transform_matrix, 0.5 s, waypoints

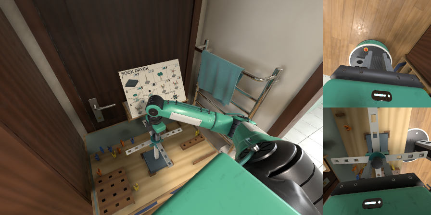R 496 -303 1058, 2 1 -100, -100 8 -1, 31. L 5 401 704, 0 0 -100, 100 3 0, 30. Base. Head -38 42. Camera 118 -52 1657, 59 -46 -66, -61 -79 0
right matrix: -0.079 -0.997 0.015 0.496 -0.997 0.079 0.011 -0.303 -0.012 -0.014 -1.000 1.058; gripper: 0.031
left matrix: -0.028 1.000 -0.002 0.005 1.000 0.028 -0.002 0.401 -0.002 -0.002 -1.000 0.704; gripper: 0.030
base: 0.000 0.000 0.000
head: -0.656 0.725

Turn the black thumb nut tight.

right matrix: -0.394 -0.919 0.010 0.496 -0.919 0.394 0.003 -0.303 -0.007 -0.008 -1.000 1.057; gripper: 0.024
head: -0.655 0.726
